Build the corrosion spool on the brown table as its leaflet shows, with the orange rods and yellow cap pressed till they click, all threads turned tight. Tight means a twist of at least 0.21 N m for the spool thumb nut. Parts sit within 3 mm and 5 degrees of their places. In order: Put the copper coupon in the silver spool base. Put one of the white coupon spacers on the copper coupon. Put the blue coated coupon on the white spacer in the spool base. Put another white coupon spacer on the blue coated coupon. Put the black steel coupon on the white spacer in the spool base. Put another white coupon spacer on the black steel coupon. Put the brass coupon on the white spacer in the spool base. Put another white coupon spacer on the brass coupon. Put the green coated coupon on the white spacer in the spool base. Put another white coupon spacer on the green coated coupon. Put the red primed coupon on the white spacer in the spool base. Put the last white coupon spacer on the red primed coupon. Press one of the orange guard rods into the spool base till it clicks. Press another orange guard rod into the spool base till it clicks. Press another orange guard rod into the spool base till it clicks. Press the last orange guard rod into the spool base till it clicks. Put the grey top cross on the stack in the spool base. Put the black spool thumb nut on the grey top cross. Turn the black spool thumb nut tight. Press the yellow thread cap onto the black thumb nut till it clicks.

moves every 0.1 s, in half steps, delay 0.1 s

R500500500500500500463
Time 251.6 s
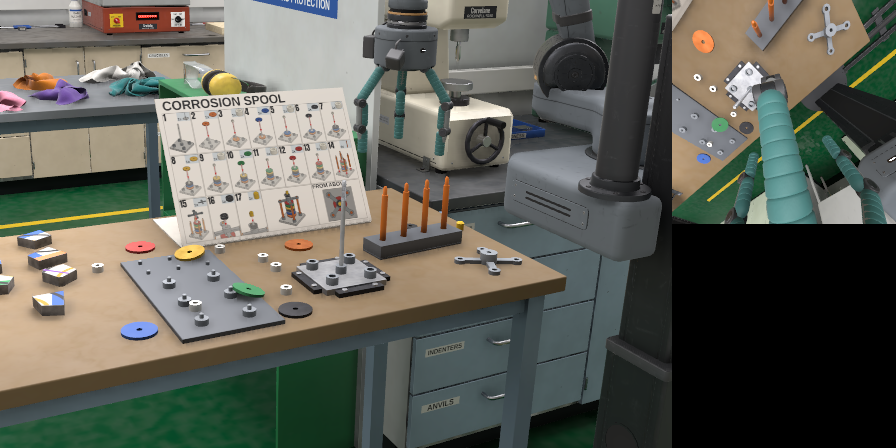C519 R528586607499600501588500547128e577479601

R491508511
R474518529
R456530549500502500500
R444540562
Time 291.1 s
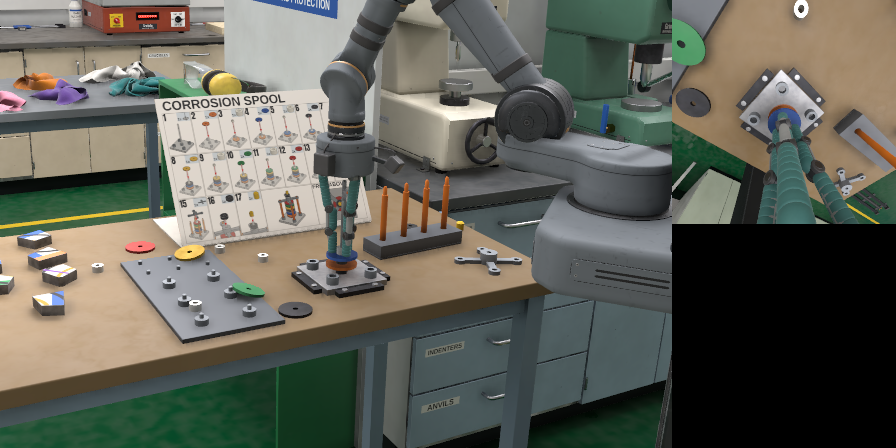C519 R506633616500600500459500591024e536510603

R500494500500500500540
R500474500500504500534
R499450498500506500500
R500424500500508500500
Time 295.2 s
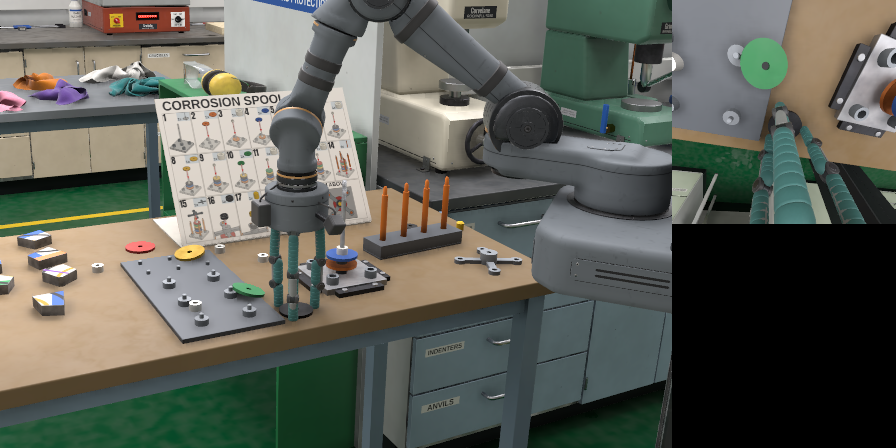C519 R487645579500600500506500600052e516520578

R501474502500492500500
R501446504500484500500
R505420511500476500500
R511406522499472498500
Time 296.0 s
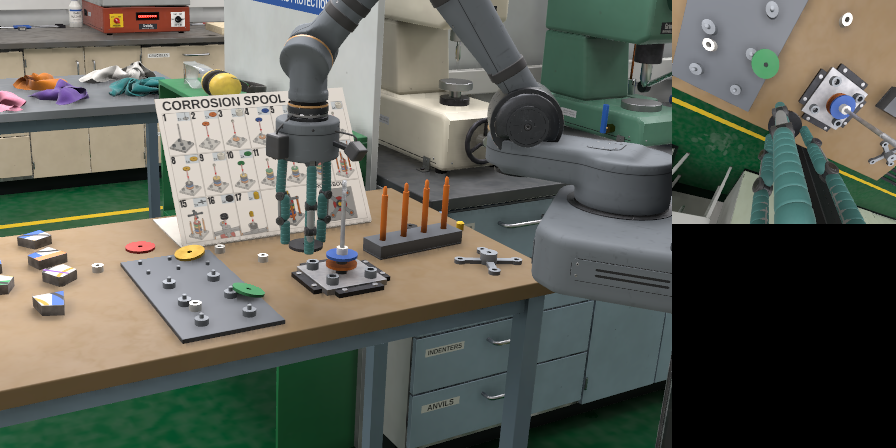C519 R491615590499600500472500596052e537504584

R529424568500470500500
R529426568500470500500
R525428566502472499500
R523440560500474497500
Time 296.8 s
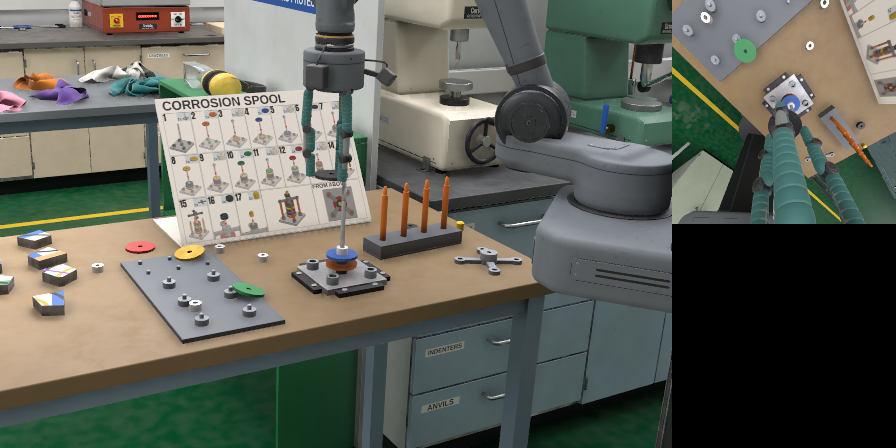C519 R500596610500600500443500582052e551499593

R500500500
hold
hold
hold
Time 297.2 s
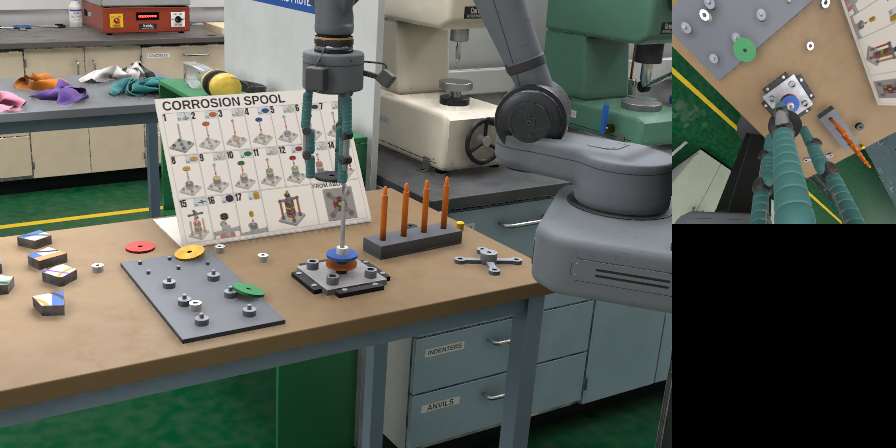C519 R500597610500600500443500582052e551499593

hold
R512500513
R523502525
R528502529
R523502525
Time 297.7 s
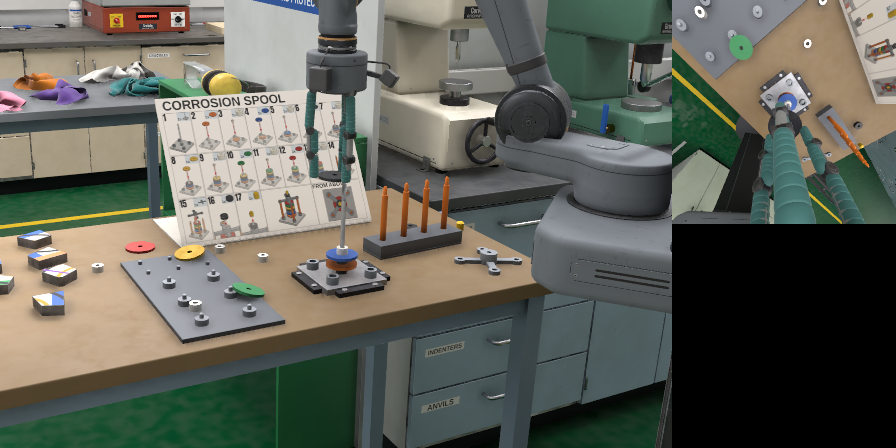C519 R503597614500600500443500582052e554499595

R513504515
R506506508
R502506503
R500506500
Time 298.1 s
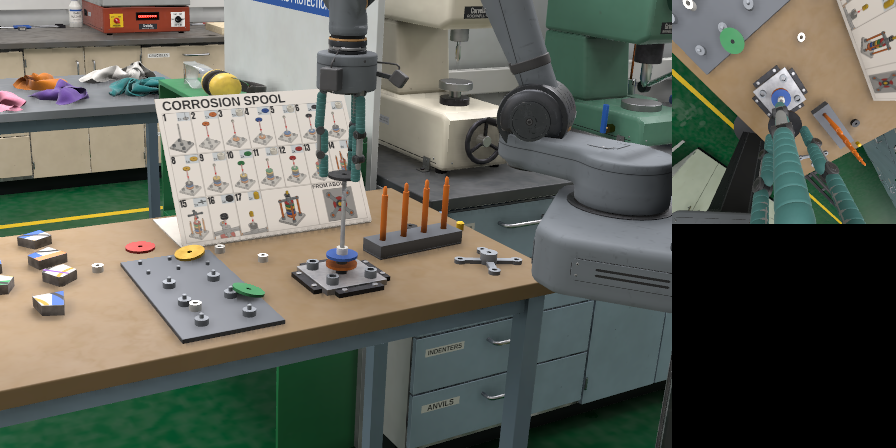C519 R506598617500600500443500582052e554499596

R500506500
R500508500
R502510499
R502516499
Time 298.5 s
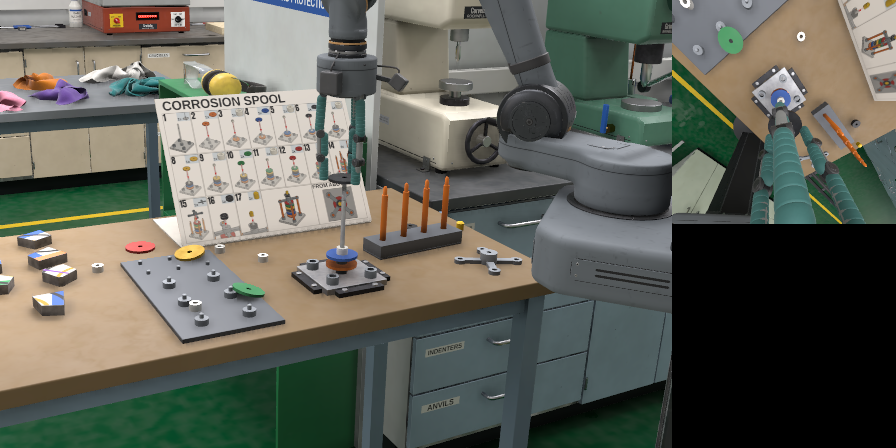C519 R506600617500600500443500582052e554499596

R500532500
R500550500
R500572500
R500588500
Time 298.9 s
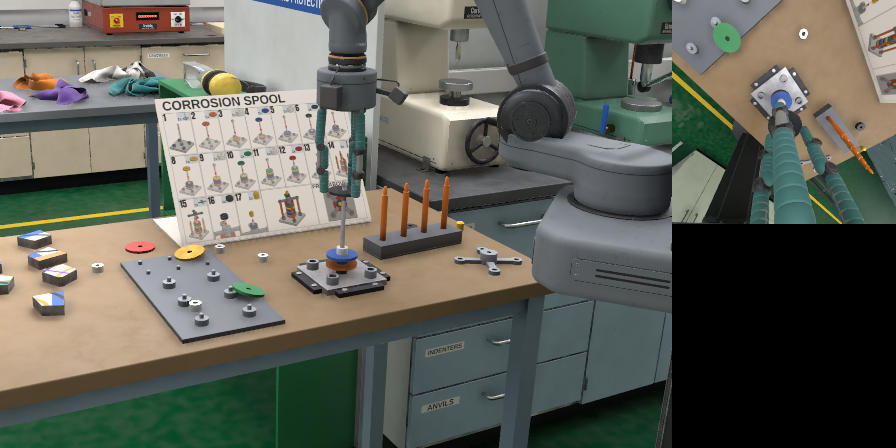C519 R506606616500600500443500582052e551500598

R501590502
R501580502
R501558502
R500536500
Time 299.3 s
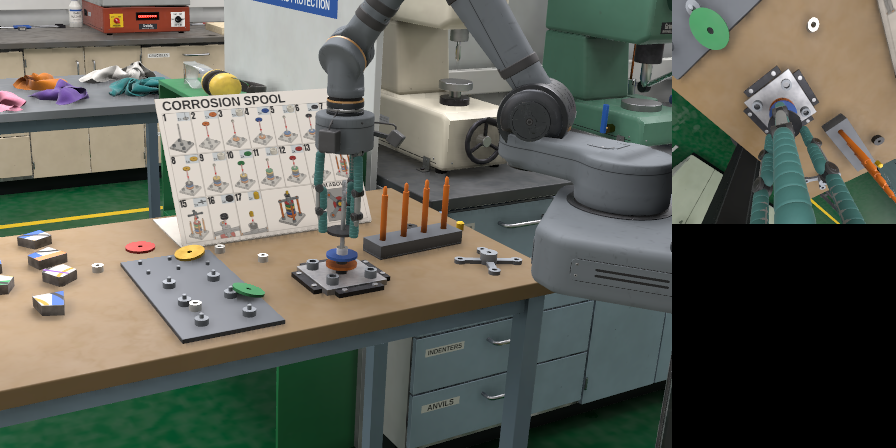C519 R506625616501600499442501582052e541507602

R501516502
hold
R501500502
hold
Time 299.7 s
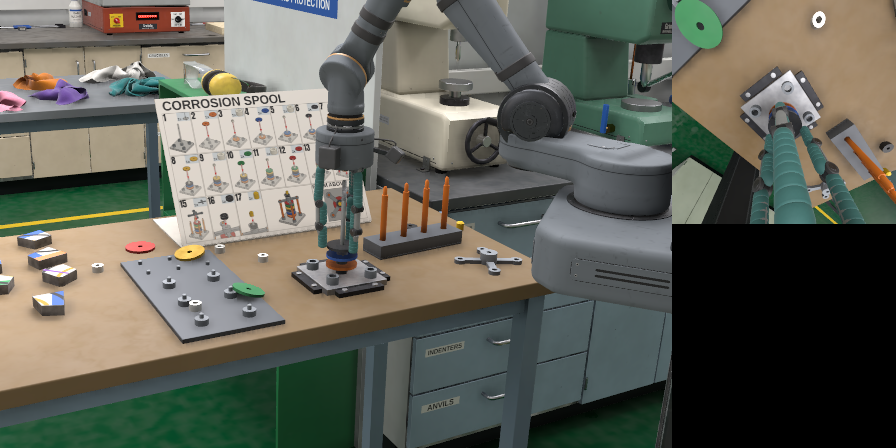C519 R506630616500600500442500582052e538509603

R501500502500500500512
hold
R500498500
hold
R497494500
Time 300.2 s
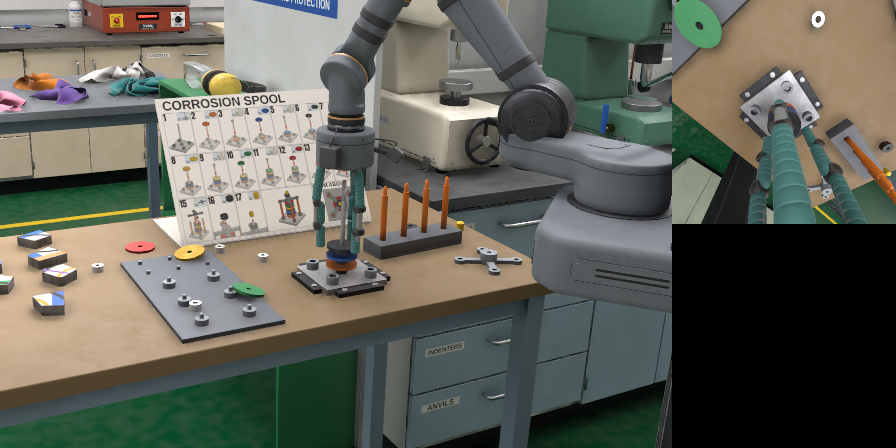C519 R506630617500600500442500582064e538509603

R489482505500502500500
R475472513
R447476526500502500500
R425488536500504500500
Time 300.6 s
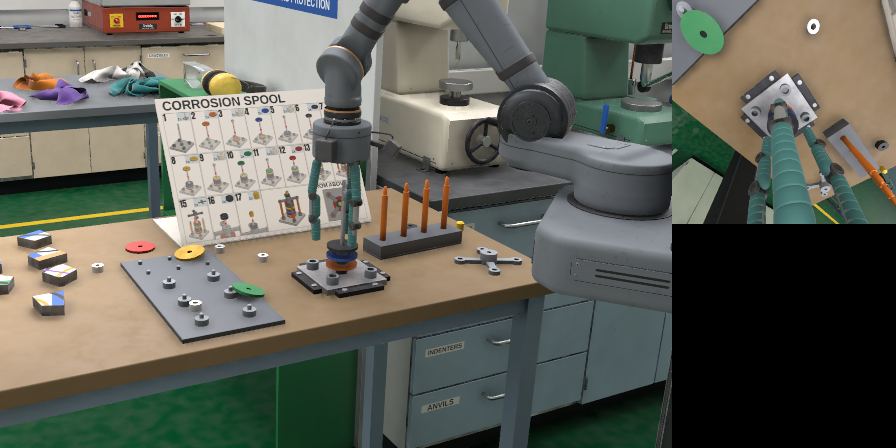C519 R503626618500600500443500582064e539508603

R414510542500504500500
R415530543500504500500
R420546540501504502500
R425554539501504502500
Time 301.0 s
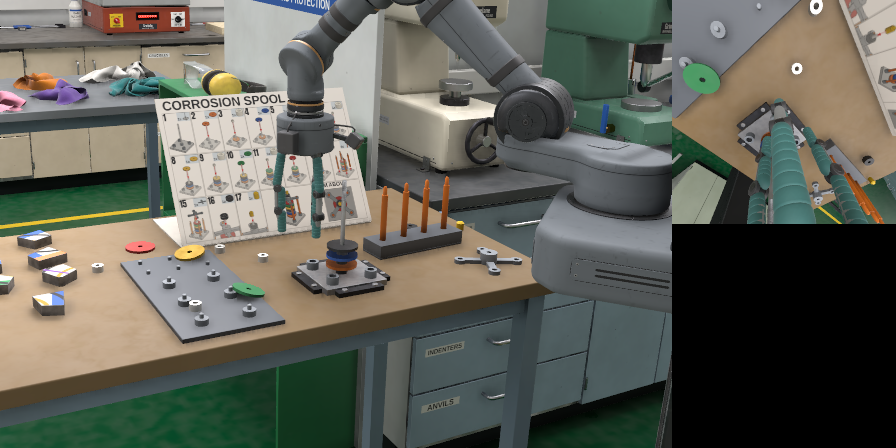C519 R487627626501600499446501584064e529518607

R433552533502504503500
R444546528
R460532519
R476518515
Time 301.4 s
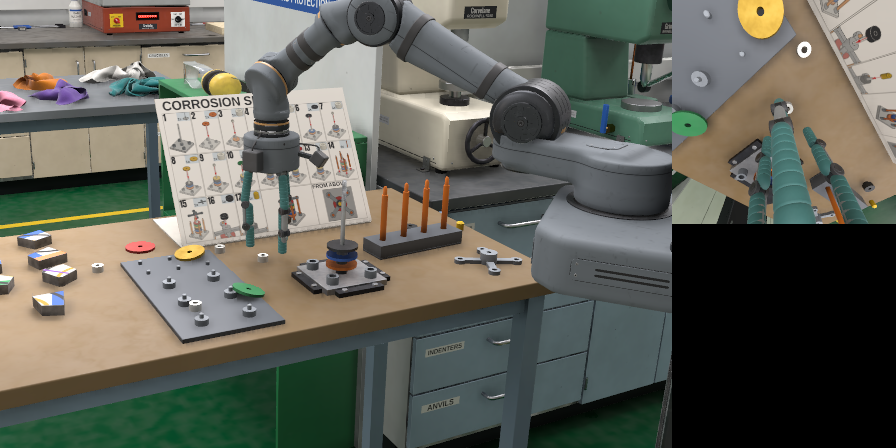C519 R472639634501600499448501585064e517537612

R487508507501502502500
hold
R500500500501500502500
hold
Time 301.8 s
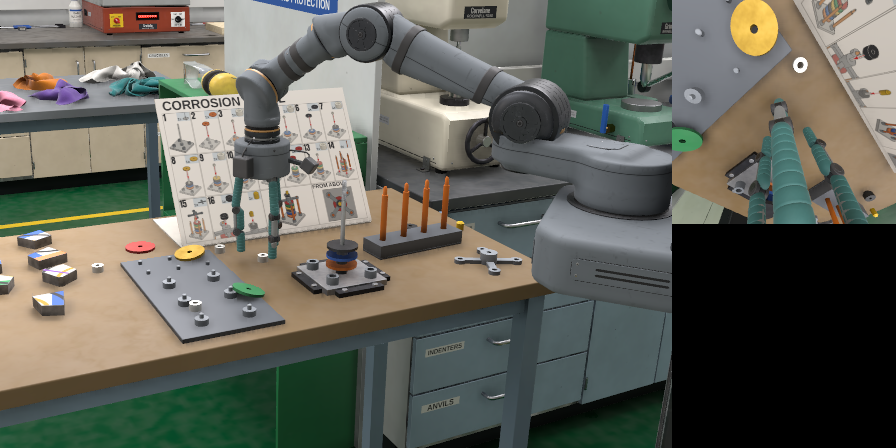C519 R469640635500600500449500586064e516539612

R500500500
R500502500500500500460
R500516500500500500460
R501528502500500500460
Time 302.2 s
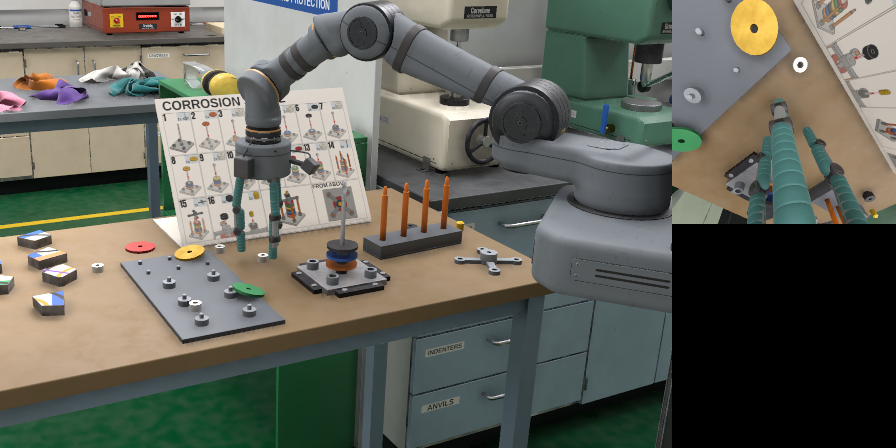C519 R469641635500600500448500586063e516539612

R501524502500500500460
R500508500500500500462
R500500500
hold
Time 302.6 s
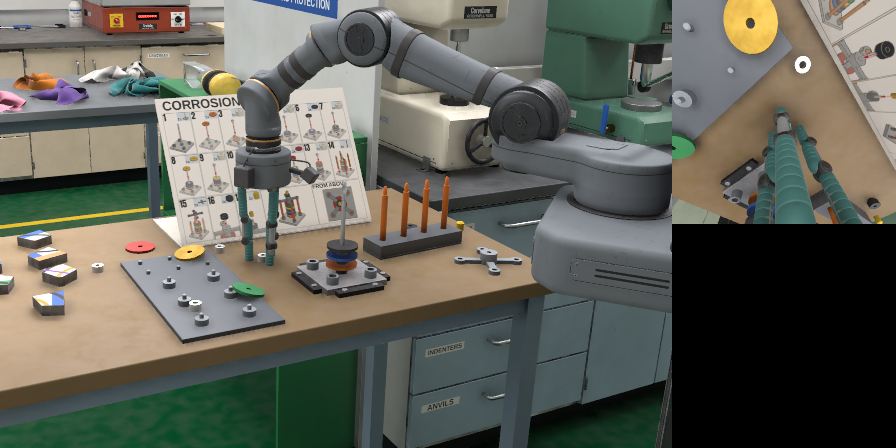C519 R470645635500600500448500586027e515541613

hold
R500500500
hold
R500496500500500500492
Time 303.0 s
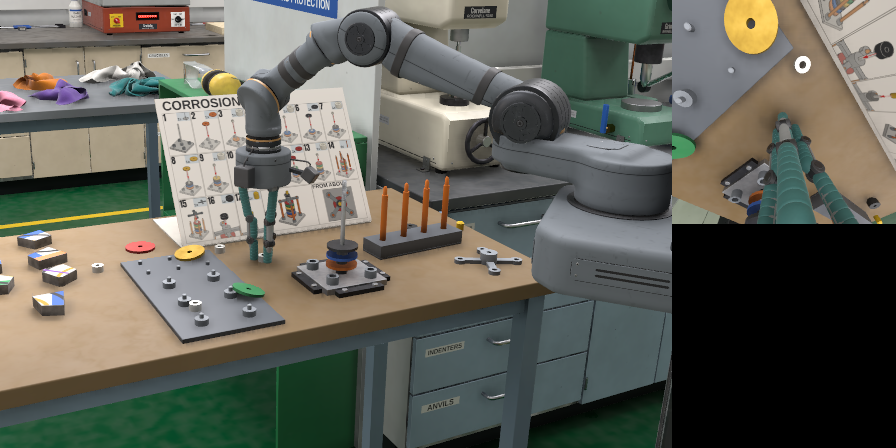C519 R470645635500600500448500586018e515541613

R500470500
R502440499
R508412494
R519400489
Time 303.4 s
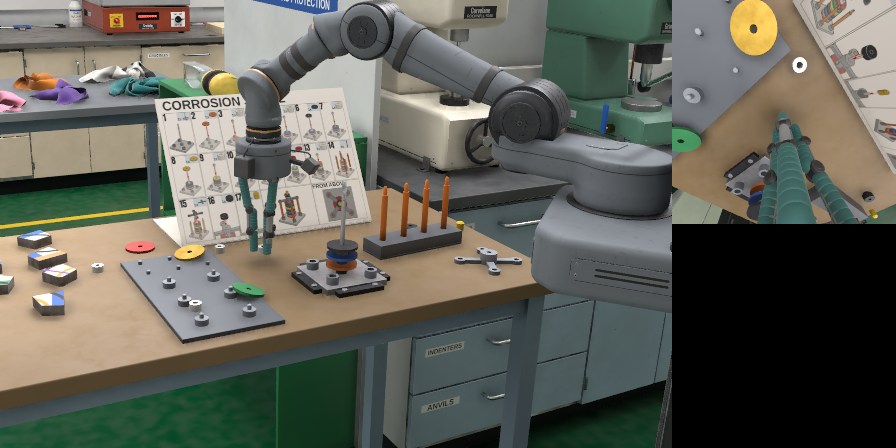C519 R470636635500600500448500586018e518534611

R534396483
R549402475
R564414466
R575426461
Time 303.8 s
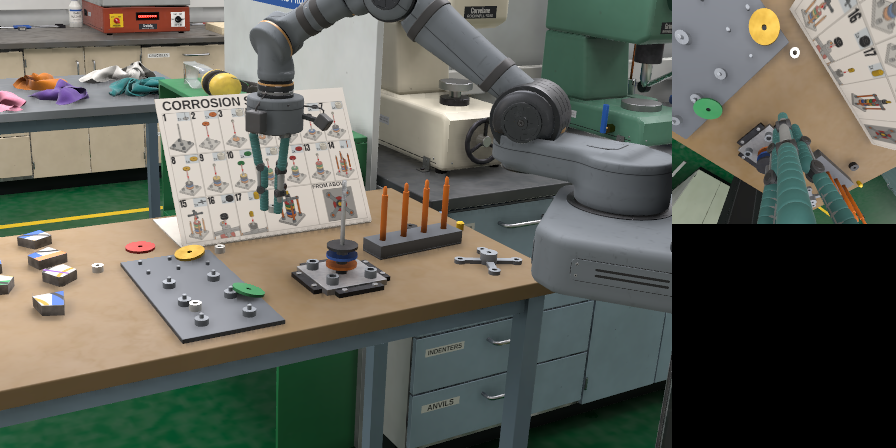C519 R476617632499600501448499586017e526521608

R582436456
R585442454
R579452459
R564462466
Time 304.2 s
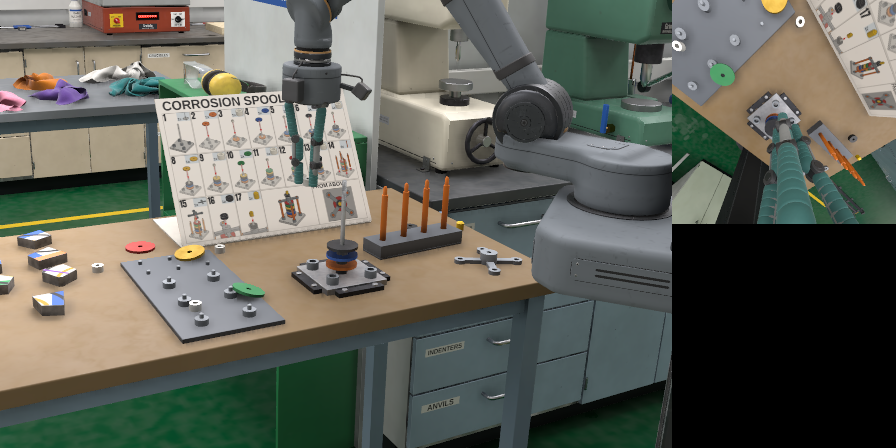C519 R495601622498600501448498586017e547502598

R541478478
R521488488
R508496494
hold
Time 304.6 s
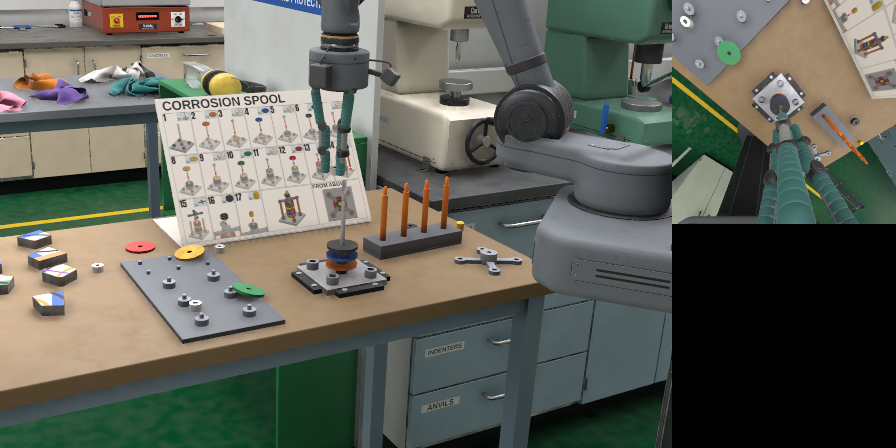C519 R502596618500600500448500586017e552499596

R502500499
hold
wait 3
R510502497
R521506495
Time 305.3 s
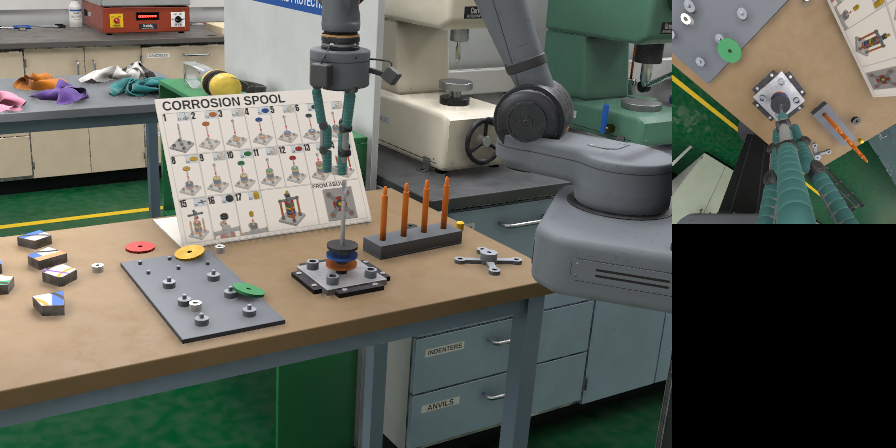C519 R503596617500600500448500586017e552499596

R520506493
R509506496
R502506499
R500508500
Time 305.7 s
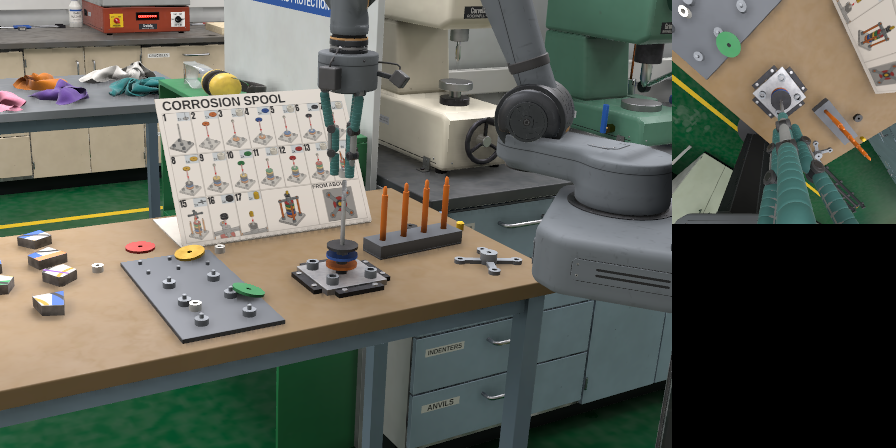C519 R506597616500600500448500586017e554498595

R501506502
R501506502
R500510500
R500516500
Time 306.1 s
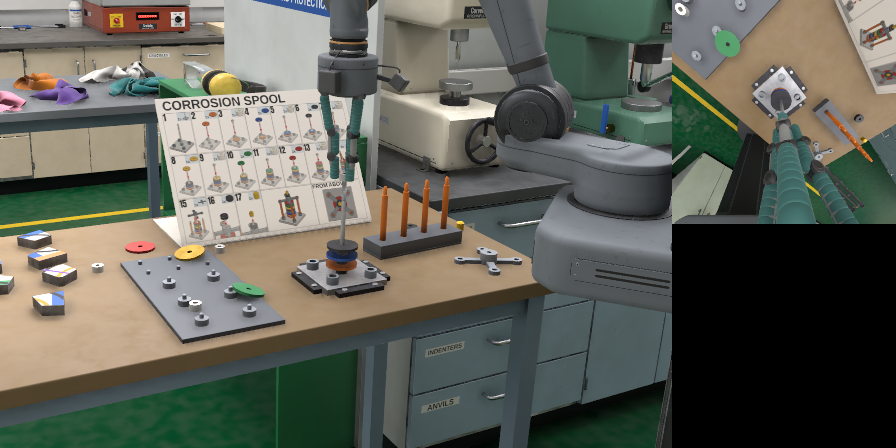C519 R506599617500600500448500586018e554499595

R500532500
R502550499
R500570500
R500584500
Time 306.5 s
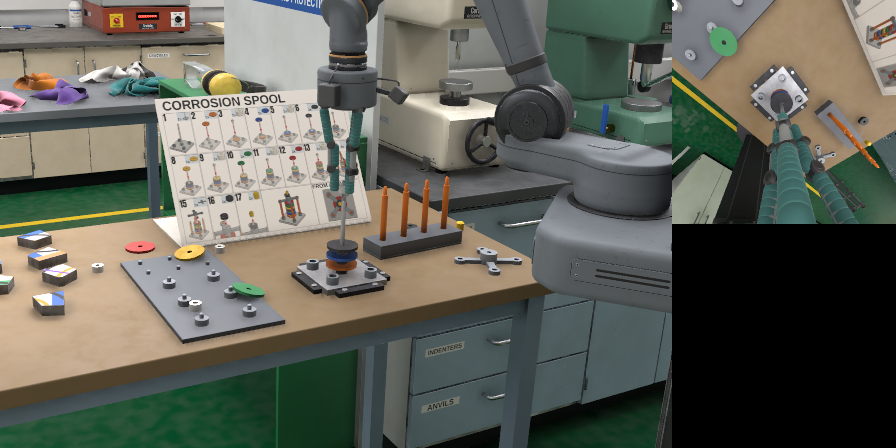C519 R506608616500600500448500586018e549501598

R501586502
R500578500
R500558500
R500536500
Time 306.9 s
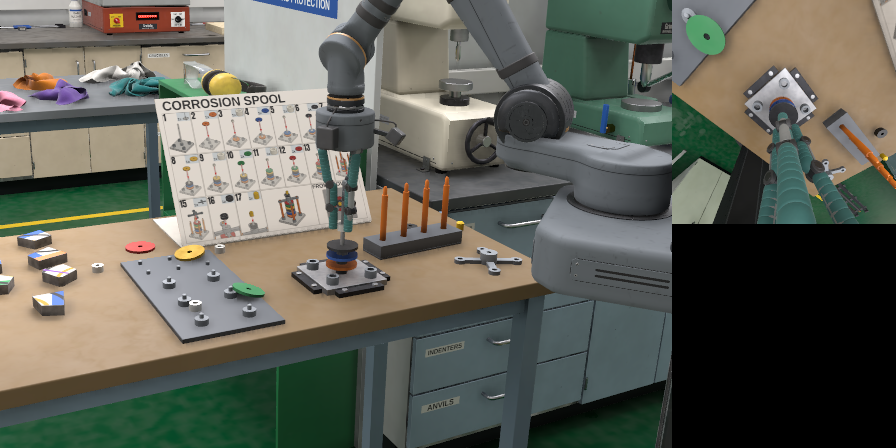C519 R506625616500600500448501586018e540507602

R503516500
hold
hold
R500500500500500500540
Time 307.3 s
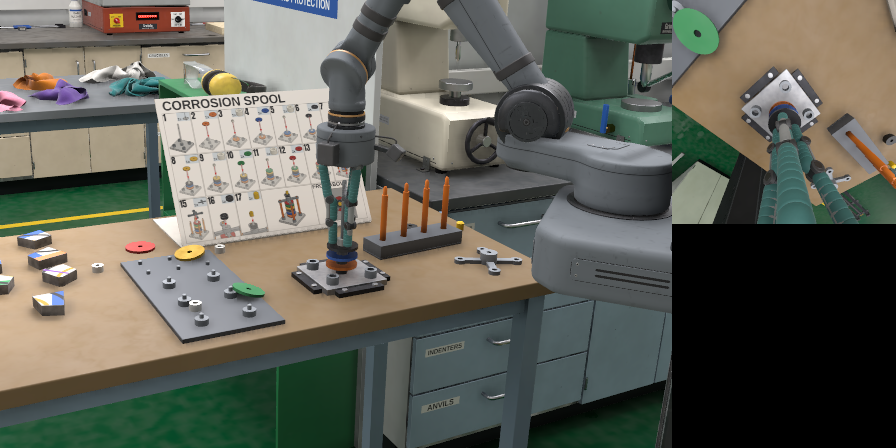C519 R506629616500600500448500586018e539508602

R500498500500500500540
R500496500500500500540
R500494500500502500540
R500488500498510501540
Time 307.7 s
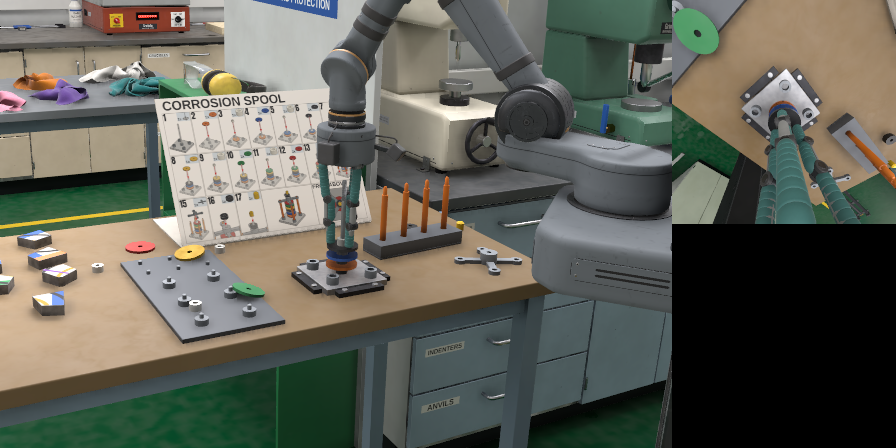C519 R506628616500600500448500586031e539508602

R496482501500520503540
R481484504498530504535
R463492507496534505500
R453498509495536506500
